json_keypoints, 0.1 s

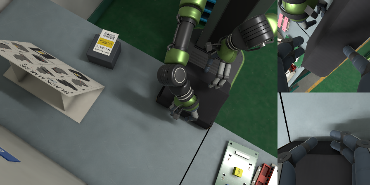R 637 11 875, 20 15 -97, 4 -99 -14, 24, tips 0 -21 145, 12 20 146, -12 20 147. L 492 25 1005, 57 1 -82, -71 -51 -50, 74, tips 0 46 145, 12 -45 147, -12 -45 146. Base. Camera 917 -32 1812, -28 -16 -95, -52 85 1
{"right": {"points": [612.4, -6.2, 991.3, 636.0, 33.1, 878.3, 637.8, -10.3, 872.1], "thumb": [0.0, -20.8, 145.1], "index": [11.5, 19.9, 146.4], "middle": [-11.5, 20.4, 146.7]}, "left": {"points": [423.3, 23.8, 1103.5, 458.7, 0.7, 981.7, 525.2, 48.4, 1028.6], "thumb": [0.0, 46.3, 145.1], "index": [11.5, -44.9, 146.5], "middle": [-11.5, -45.2, 146.5]}, "base": [0.0, 0.0, 0.000]}

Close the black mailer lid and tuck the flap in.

{"right": {"points": [612.7, -6.1, 991.3, 636.2, 33.2, 878.2, 638.0, -10.4, 872.0], "thumb": [0.0, -20.2, 144.9], "index": [11.5, 19.8, 146.5], "middle": [-11.5, 20.5, 146.7]}, "left": {"points": [423.4, 27.9, 1082.9, 458.8, 5.1, 961.0, 525.1, 53.4, 1007.8], "thumb": [0.0, 46.6, 145.1], "index": [11.5, -45.3, 146.5], "middle": [-11.5, -44.8, 146.5]}}
